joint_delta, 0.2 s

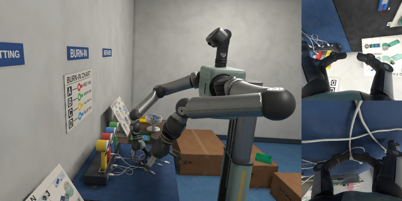R joints 69 19 -105 72 -55 12 -60, 477 -24 18, -25 35 -90, -91 -40 9, 6, tips 0 -14 129, 23 90 139, 0 9 130, -23 90 140. L joints 65 101 -77 131 -51 -10 12, 426 418 252, 44 -12 -89, 26 97 0, 23, tips 0 21 129, 23 -102 129, 0 -19 131, -23 -101 131. Torso joints 852. Base. Camera 403 1210 724, 3 -97 -23, -100 -4 5

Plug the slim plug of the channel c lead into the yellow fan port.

R509525531553490471567494t500506497i500495503m500491496r500499500 L500500500501500500500500t500500500i500500501m500500500r500497497 B500500500
